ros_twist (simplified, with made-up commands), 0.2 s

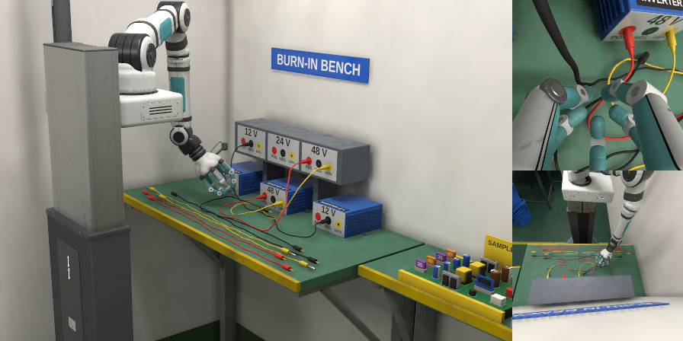R 503 147 66, 48 -43 -77, -81 -56 -20, 26, tips 0 -21 147, 20 -7 147, 13 17 146, -12 17 146, -20 -6 147. Base. Camera -895 -1759 752, 60 76 -25, 78 -62 1

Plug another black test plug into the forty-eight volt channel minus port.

twist: {linear: {x: 0.031, y: 0.000, z: -0.078}, angular: {x: 0.00, y: 0.00, z: -0.07}}
gripper: {position: 0.024}
thumb: {thumb_x: 0.000, thumb_y: 0.006, thumb_z: -0.002}
index: {index_x: -0.010, index_y: 0.006, index_z: 0.000}
middle: {middle_x: -0.001, middle_y: -0.005, middle_z: -0.002}
ring: {ring_x: 0.003, ring_y: -0.006, ring_z: -0.002}
little: {little_x: 0.010, little_y: 0.007, little_z: 0.000}
cmd_vel: {linear: {x: 0.000, y: 0.000}, angular: {z: 0.00}}
